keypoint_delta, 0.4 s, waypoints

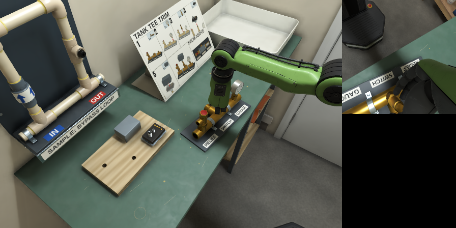R 171 653 613, 13 80 59, -17 61 -78, 32, tips 15 23 124, 24 70 125, 7 71 125, -10 40 66. Base. Camera 773, -1 77 64, 100 1 0

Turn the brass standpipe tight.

R548501507379503483431498496t500500500i500499500m500500500r500500499
